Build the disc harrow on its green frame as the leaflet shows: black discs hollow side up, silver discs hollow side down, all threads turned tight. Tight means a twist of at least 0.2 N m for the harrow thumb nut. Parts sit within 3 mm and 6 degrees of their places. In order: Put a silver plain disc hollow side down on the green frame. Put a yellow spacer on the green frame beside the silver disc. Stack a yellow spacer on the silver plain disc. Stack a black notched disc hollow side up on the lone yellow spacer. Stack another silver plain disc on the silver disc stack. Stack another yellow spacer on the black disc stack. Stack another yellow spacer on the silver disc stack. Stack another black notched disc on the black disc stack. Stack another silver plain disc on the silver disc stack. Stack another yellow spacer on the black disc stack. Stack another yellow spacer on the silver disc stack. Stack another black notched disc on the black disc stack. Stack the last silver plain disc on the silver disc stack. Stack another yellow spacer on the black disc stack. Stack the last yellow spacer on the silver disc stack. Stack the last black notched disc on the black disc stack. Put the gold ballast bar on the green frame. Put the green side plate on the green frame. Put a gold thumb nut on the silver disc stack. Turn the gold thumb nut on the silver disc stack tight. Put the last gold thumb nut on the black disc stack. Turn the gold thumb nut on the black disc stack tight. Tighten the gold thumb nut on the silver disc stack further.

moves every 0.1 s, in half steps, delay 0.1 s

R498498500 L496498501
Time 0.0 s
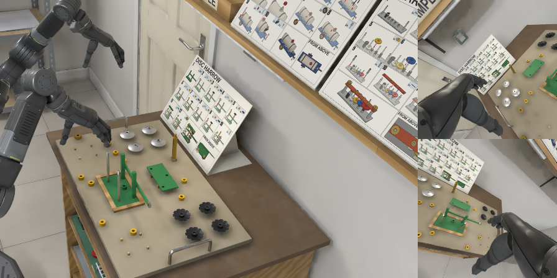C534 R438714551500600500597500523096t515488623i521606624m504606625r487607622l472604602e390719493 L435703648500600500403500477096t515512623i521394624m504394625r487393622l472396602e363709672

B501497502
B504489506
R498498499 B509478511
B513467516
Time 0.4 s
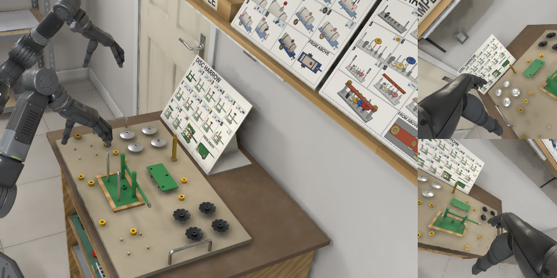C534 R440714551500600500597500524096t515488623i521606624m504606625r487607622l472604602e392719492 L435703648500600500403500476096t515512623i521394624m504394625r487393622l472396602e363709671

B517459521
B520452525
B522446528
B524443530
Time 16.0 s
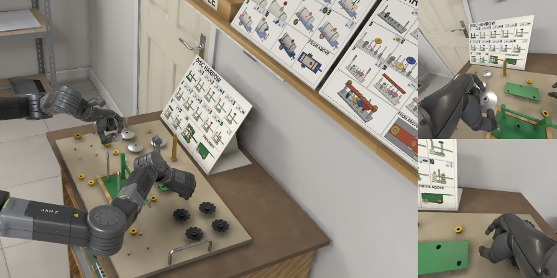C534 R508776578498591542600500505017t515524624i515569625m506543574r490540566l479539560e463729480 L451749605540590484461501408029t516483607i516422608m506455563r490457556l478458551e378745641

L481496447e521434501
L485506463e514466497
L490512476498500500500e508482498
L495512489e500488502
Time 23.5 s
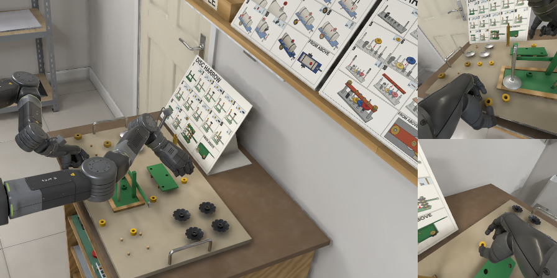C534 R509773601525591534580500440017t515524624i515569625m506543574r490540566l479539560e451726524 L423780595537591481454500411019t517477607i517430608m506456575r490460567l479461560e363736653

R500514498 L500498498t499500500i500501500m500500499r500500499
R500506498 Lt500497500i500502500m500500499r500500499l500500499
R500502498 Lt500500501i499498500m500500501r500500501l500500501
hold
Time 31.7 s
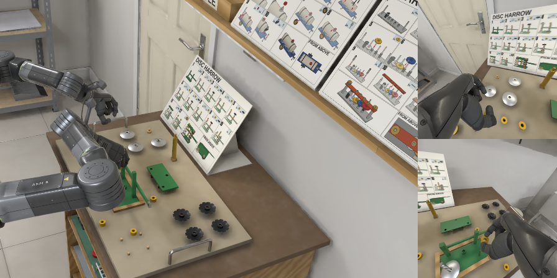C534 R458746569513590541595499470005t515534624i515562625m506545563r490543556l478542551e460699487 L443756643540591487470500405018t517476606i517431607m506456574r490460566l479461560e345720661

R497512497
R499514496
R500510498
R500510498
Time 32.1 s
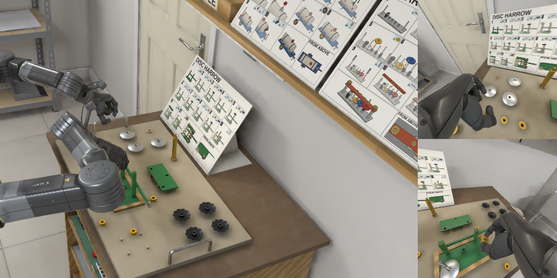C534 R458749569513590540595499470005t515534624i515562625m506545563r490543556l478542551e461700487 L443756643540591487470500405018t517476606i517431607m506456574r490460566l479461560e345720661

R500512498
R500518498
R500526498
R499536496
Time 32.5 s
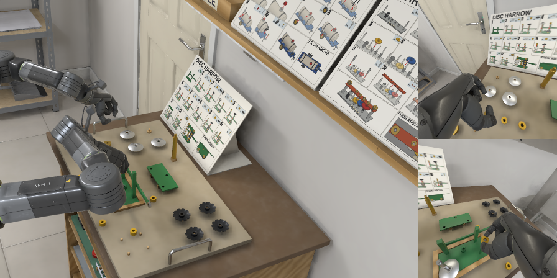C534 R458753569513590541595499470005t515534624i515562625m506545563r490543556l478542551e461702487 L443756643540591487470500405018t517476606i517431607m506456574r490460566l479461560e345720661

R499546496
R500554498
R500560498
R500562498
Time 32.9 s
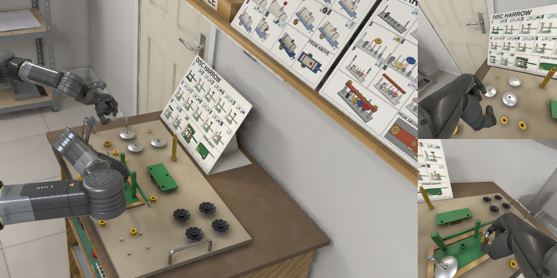C534 R458764569513590541595499470005t515534624i515562625m506545563r490543556l478542551e462708488 L443756643540591487470500405018t517476606i517431607m506456574r490460566l479461560e345720661

R500558498
R500554498
R501544498
R501530498
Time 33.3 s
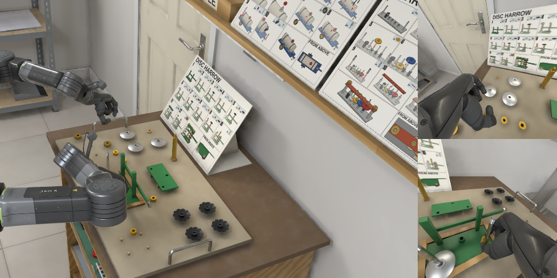C534 R458777569513590541595499470005t515534624i515562625m506545563r490543556l478542551e463715490 L443756643540591487470500405018t517476606i517431607m506456574r490460566l479461560e345720661

R500518498t501508498i501493498
R499508496t500503499i500498499
Rt500499500i500501500
R500498498t500499500i500501500
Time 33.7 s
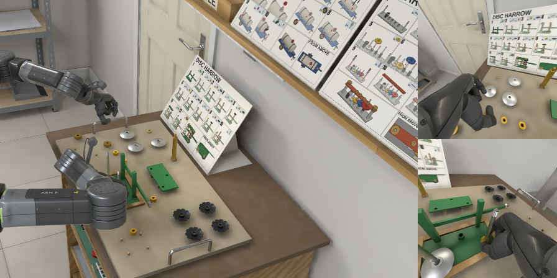C534 R458780569513590541595499470005t515533624i515563625m506545563r490543556l478542551e463718491 L443756643540591487470500405018t517476606i517431607m506456574r490460566l479461560e345720661

R500498498t500498500i500502500
Rt500498500i500502500
Rt500497500i500503500
Rt500496500i500501500m500500502r500498502l500499502
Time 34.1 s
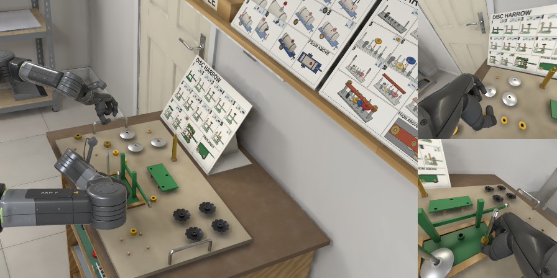C534 R458780569513590541595499470009t515531624i515565625m506545563r490543556l478542551e463718491 L443756643540591487470500405018t517476606i517431607m506456574r490460566l479461560e345720661

Rt500496500i500501500m500499507r500499504
R500494498m500498508r500497505l501498505
R500492498m500498505r500499506l501499503
R500492498m500499503l501498504
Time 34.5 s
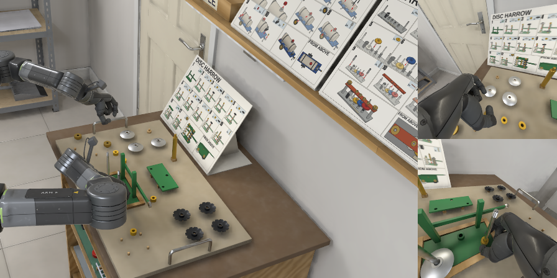C534 R458780569513590541595499470014t515527624i515567625m506543570r490540560l478540555e463718490 L443756643540591487470500405018t517476606i517431607m506456574r490460566l479461560e345720661

Rm500500502r500500504l501498503
hold
Rm500501502r500500502l500500502
L499498494
R497490497 L493502481
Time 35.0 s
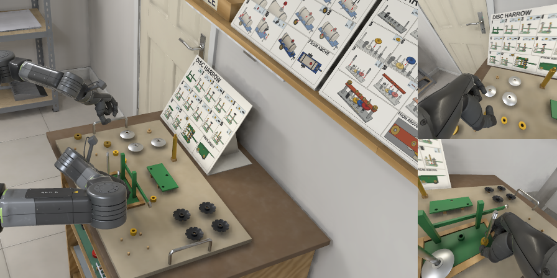C534 R458779569513590541595499470014t515526624i515567625m506543573r490540565l479538559e463718490 L443756643540591487470500405018t517476606i517431607m506456574r490460566l479461560e345720661

R497482497m500501501 L485508463500502500500
R498470492 L476514438500504500500
R500460484t500496500i499504500 L470520419500508500500
R511444470t500490500i499510500 L465526410500510500500
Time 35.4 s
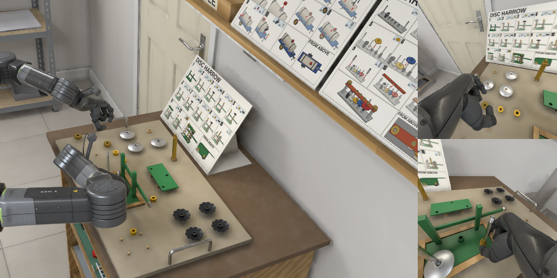C534 R458775568513590541595499470014t515526624i515567625m506544574r490540566l479539559e463716490 L439758633540591486468500405018t517476606i517431607m506456574r490460566l479461560e346721660

R525432461t500487500i500513500 L463528408500510500500e525512494
R547434457 L465532408500510500500e533512492
R568446459 L465534410500510500500
R584460463 L466534414500510502500
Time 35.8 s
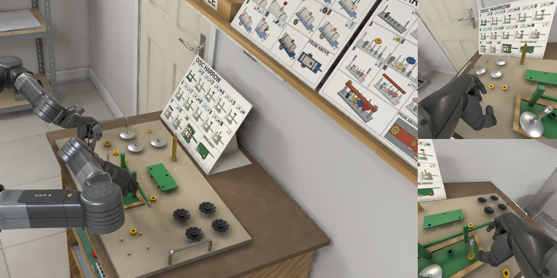C534 R466762560513590541595499470033t515514624i515580625m506544574r490540566l479539559e463709478 L431765614540590484461500408018t517476606i517431607m506456574r490460566l479461560e351724659

R591472467e490488441 L469536423500510502500
R596482472 L474536436500508500500
R597488474 L479536449
R596496478 L486532466500502500500
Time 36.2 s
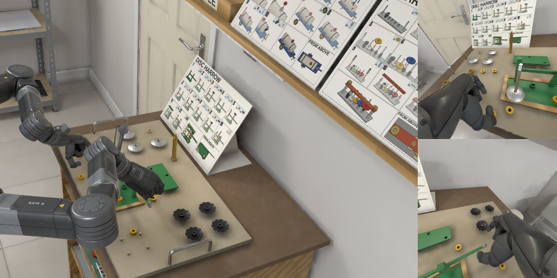C534 R483757554513591540595500470035t515513624i515581625m506544574r490540566l479539559e460706464 L425772600538591482456501410018t517476606i517431607m506456574r490460566l479461560e360730655

R598502480 L491530480
R599508482 L495524489
R595510485 L497514497e500502500
R596514487 L498506500
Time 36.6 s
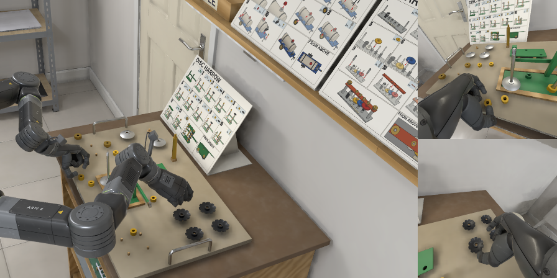C534 R505758550513591540596500470035t515513624i515581625m506544574r490540566l479539559e460709460 L423779595538591481455501411018t517476606i517431607m506456574r490460566l479461560e364736653

R594518489 L498502500
R588524491
R578524491
R565524494
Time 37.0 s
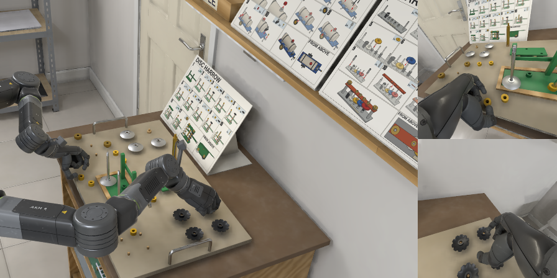C534 R526762547513591540596500470035t515513624i515581625m506544574r490540566l479539559e461712463 L423781594538591481455500411018t517476606i517431607m506456574r490460566l479461560e364735653

R553526497
R534528498 L498498500
R520526499
R508520500
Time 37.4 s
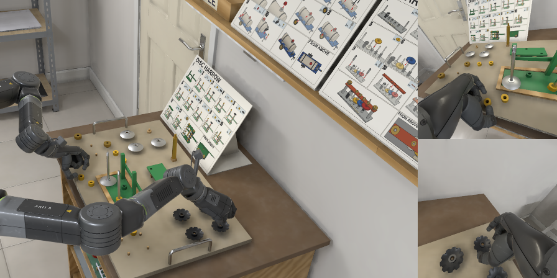C534 R538769545513591540596500470035t515513624i515581625m506544574r490540566l479539559e462716469 L423781595538591481455500411018t517476606i517431607m506456574r490460566l479461560e364735653

R500512502
R498506500
R498502500
hold
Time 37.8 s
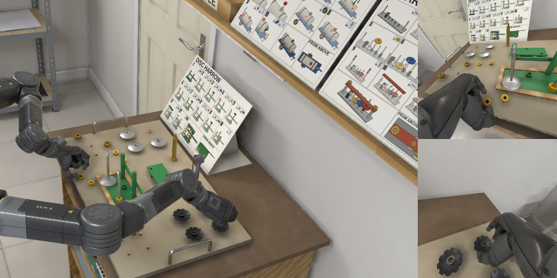C534 R539772546513590541595499470035t515513624i515581625m506544574r490540566l479539559e462717470 L423781595538591481455500411018t517476606i517431607m506456574r490460566l479461560e363735653

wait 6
R496498501 L498498500
hold
L496498501
hold
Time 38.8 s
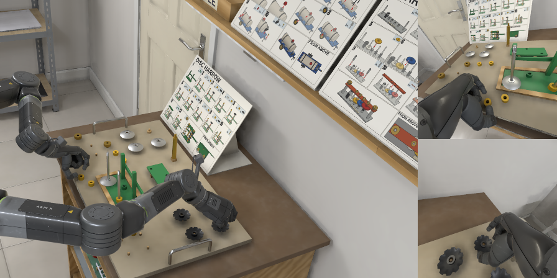C534 R539772546513590541595499470035t515513624i515581625m506544574r490540566l479539559e462718470 L423781595538591481455500411018t517476606i517431607m506456574r490460566l479461560e363735653

L498498500
hold
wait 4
L499506502
L499514504
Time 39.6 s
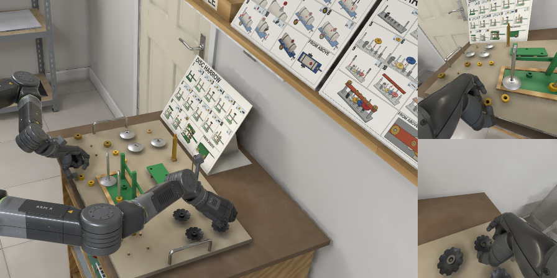C534 R539772546513590540595499470035t515513624i515581625m506544574r490540566l479539559e462718470 L423781595538591481455501411018t517476606i517431607m506456574r490460566l479461560e363735653

L499520504
L499522502
L498518500
L498512500
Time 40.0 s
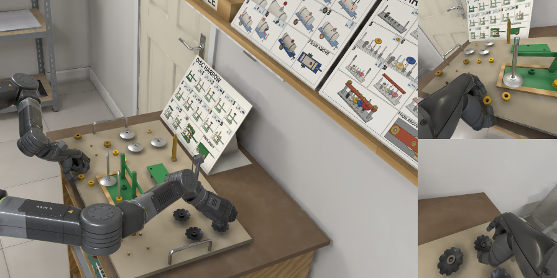C534 R539772546513590540595499470035t515513624i515581625m506544574r490540566l479539559e462718470 L423785596538591481455500411018t517476606i517431607m506456574r490460566l479461560e362738653

hold
hold
hold
Lt501495500i501505500
hold
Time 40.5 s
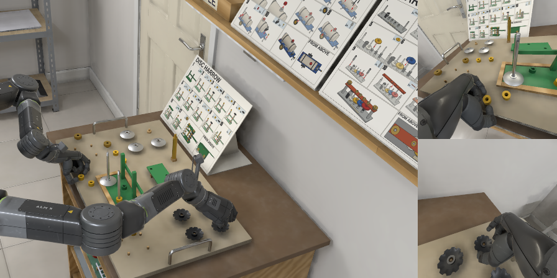C534 R539772546513590540595499470035t515513624i515581625m506544574r490540566l479539559e462718470 L423787596538591481455500411017t517476606i517431607m506456574r490460566l479461560e361739653

hold
Lt500498500i500505500
hold
Lt500498500i500505500
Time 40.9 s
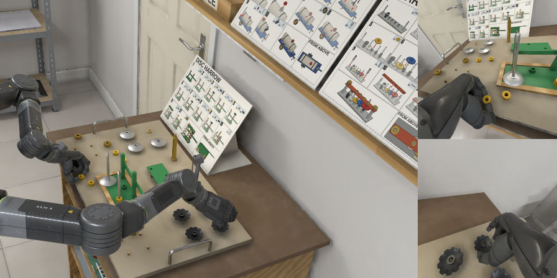C534 R539772546513590540595499470035t515513624i515581625m506544574r490540566l479539559e462718470 L423787596538591481455500411009t518471606i518437608m506456574r490460566l479461560e361739653

Lt500501500i500501500
Lt500499499i500502499m500500499r500500499l500500499
Lt500496498i501504498m500500497r500500497l500500497
Lt500494497i501505497l501500497
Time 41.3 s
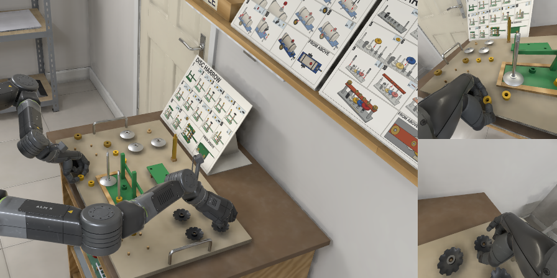C534 R539772546513590540595499470035t515513624i515581625m506544574r490540566l479539559e462718470 L423786596538591481455500411009t517471606i518439608m506456574r490460566l479461560e361739653

Lm500500497r500500497
Lt501495498i501507497m500500497r500500497l501499498
Lm500500497l500500498
Lm500500497r500500497l500500498
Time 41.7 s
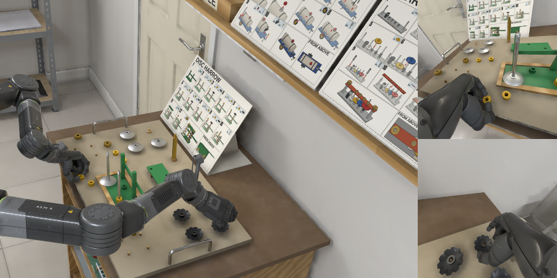C534 R539772546513590540595499470035t515513624i515581625m506544574r490540566l479539559e462718470 L423787596538591481455500411006t518469606i518439608m506456569r490460562l479460556e361739653

Lm500500497r500500497l500500498
L498494499
L498486499m500500497r500499497l500499498
L500476500
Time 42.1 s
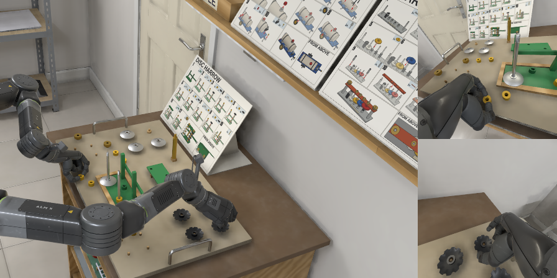C534 R539772546513590540595499470035t515513624i515581625m506544574r490540566l479539559e462718470 L423786596538591481455500411006t518468606i518439608m506456566r490460559l479460554e361739653

L504464499e509478502
L514448499500498500500m500499498r499499499l500499498e520468499
L528430495500496500500e532460494
L539416492500496500500e540456488
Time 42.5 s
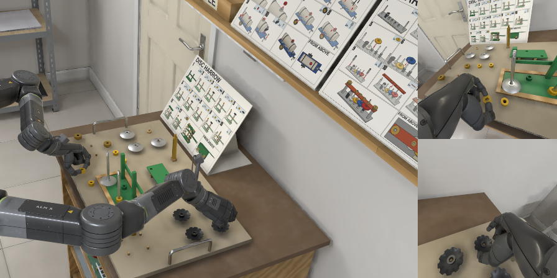C534 R539772546513590540595499470035t515513624i515581625m506544574r490540566l479539559e462718470 L426777595538591482456500410006t518468606i518439608m506456563r490459557l478459551e364734653

L545410491500494500500r500498499e545452483
L548414492500494500500e543450481
L548418492500494500500e538432480
L544432493500494500500e532424480
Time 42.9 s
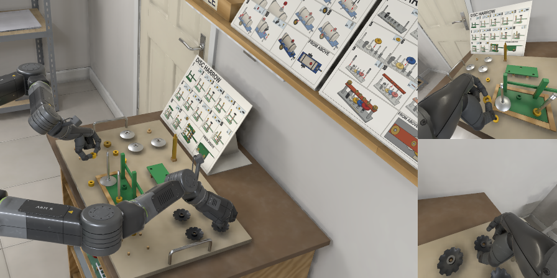C534 R539772546513590540595499470035t515513624i515581625m506544574r490540566l479539559e462718470 L436759594539591483459500409006t518468606i518439608m506455563r490457556l478458551e373724650

Re501494504 L541442492e524430480
L535462493500498500500e518458483
L528482497e515484486
L516502498e509500494
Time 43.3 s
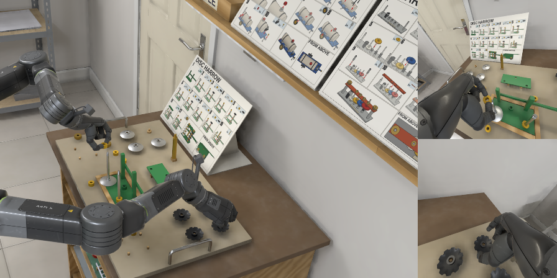C534 R539772546513590541595499470035t515513624i515581625m506544574r490540566l479539559e462717470 L444749592539591484462500408006t518468606i518439608m506455563r490457556l478458551e378710645

L506508501500500498500
L500508500
L498506500
hold
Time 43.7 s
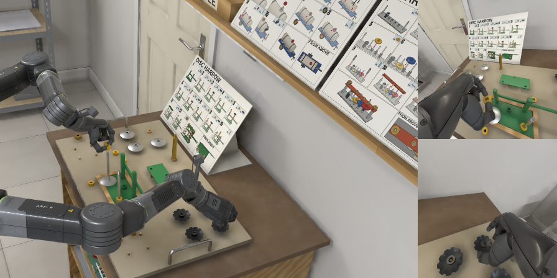C534 R539772546513590540595499470035t515513624i515581625m506544574r490540566l479539559e462717470 L447750592539591484462500408006t518468606i518439608m506455563r490457556l478458551e380711644

hold
L496498501
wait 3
R498504499 L497504503
R500512498 L497512505
R500520498 L497514505
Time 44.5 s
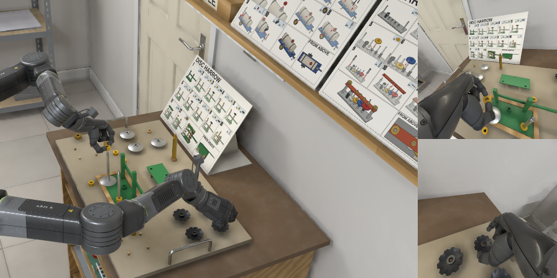C534 R539772546513590541595499470035t515513624i515581625m506544574r490540566l479539559e462717470 L447751592539591484462500408006t518468606i518439608m506455563r490457556l478458551e380711645

R500524500 L499510502
R498520500 L498508500
R498510500t500504500i500497500 L498512499
R498504500t500506500i500495500 L498522499
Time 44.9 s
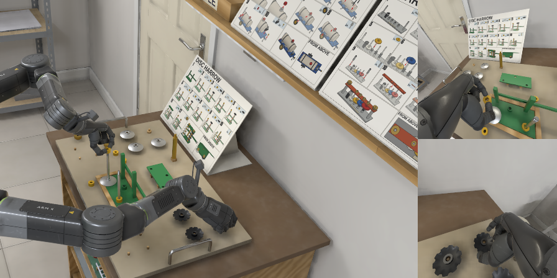C534 R540777545513590540595499470035t515513624i515581625m506544574r490540566l479539559e463719471 L447754593539591484462500407006t518468606i518439608m506455563r490457556l478458551e379713645

Ri500495500 L498532500
Rt500504500i500495500 L498544500
R496496501t500503500i500496500 L496554501e502528500
Rt500503500i500496500 L496562501e500530500
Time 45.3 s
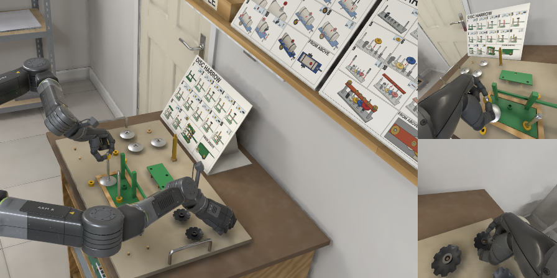C534 R540778545513590540595499470026t515518624i515576625m506544574r490540566l479539559e463720471 L447761593539591484462500408006t518468606i518439608m506455563r490457556l478458551e380717645

Rt500503500i500496500 L498564500e501534498
Rt500504500i500496500 L498560500t499496498e501534498
Ri500496500 L496554501e500530498
Rt500504500i500497500 L498536500
